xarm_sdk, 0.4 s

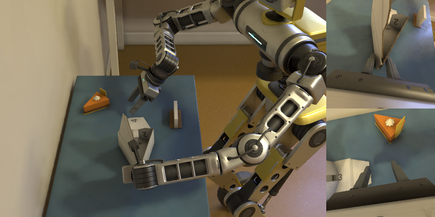R 464 -177 794, 57 -15 -81, -26 -97 0, 57. L 547 118 785, -19 -72 -66, -97 25 0, 30. Base. Camera 870 1052 1835, -30 -71 -63, -92 39 0
right.set_servo_cartesian([463.9, -177.4, 794.4, -179.9, -36.1, -14.9])
right.set_gripper_position(439)
left.set_servo_cartesian([547.1, 118.2, 784.9, 179.9, -48.3, -104.5])
left.set_gripper_position(228)
base.move(0.0, 0.0, 0.0)

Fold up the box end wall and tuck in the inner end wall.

right.set_servo_cartesian([459.0, -176.4, 773.4, -179.9, -36.0, -15.8])
left.set_servo_cartesian([547.1, 118.4, 782.1, 179.9, -48.3, -104.5])
left.set_gripper_position(194)
base.move(-0.1, 0.0, 0.0)
